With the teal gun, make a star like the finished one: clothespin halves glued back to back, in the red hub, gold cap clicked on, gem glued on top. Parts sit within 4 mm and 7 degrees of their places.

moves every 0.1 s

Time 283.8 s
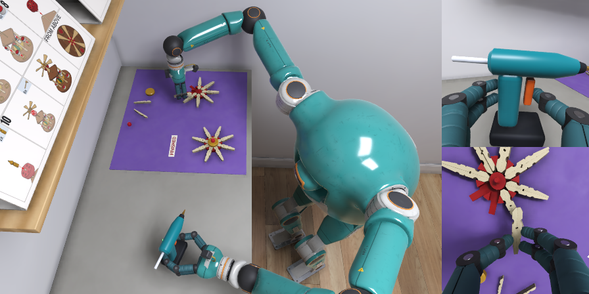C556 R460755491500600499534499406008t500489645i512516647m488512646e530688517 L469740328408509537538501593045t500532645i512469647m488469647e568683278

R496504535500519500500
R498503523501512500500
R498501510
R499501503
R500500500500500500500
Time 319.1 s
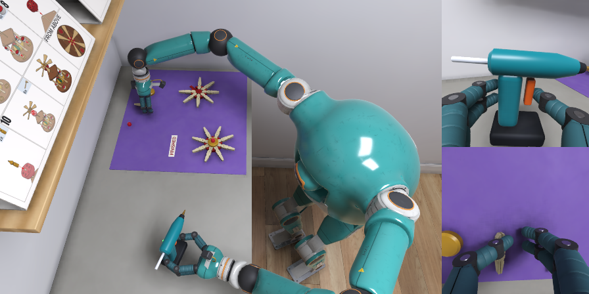C556 R428763479500599490509490401011t500488643i512517647m488517647e501697498 L469740328408509537537501593046t500533646i512469647m488469647e568683278

Rt500489504
Rt500488504
Rt500487504
Rt500486505
Rt500485505
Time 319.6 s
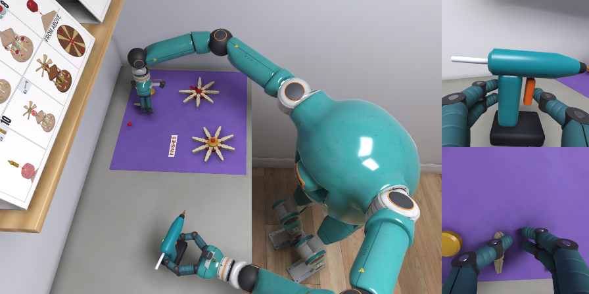C556 R428763479500599489509489401013t500487643i512517647m488517647e501697498 L469740328408509537537501593046t500533646i512469647m488469647e568683278

R501503504t500484505
R501502505t500483505
R501501505
R500500505t500484504
R500497505
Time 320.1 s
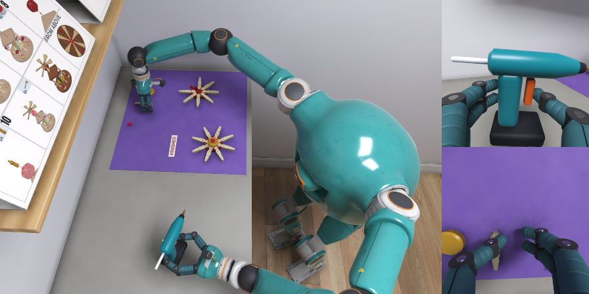C556 R428762479500599490509490401020t500479646i512517647m488517647e502697499 L469740328408509537537501593046t500533646i512469647m488469647e568683278

R500495505
R496494507t500497501
R493494510t500509498
R491496512t500512497
R491497512t500510497
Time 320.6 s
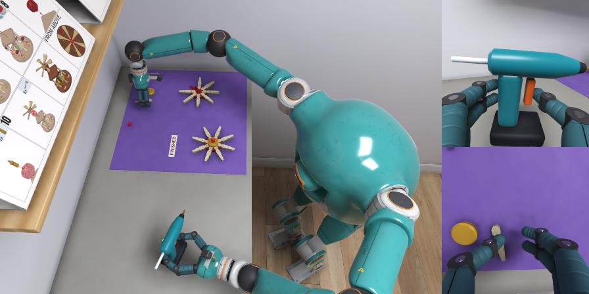C556 R425759484501599490509490401021t500478647i512517647m488517647e500697497 L469740328408509537537501593046t500533646i512469647m488469647e568683278

hold
R498499502
Rt500501500
hold
R501501500500498500500
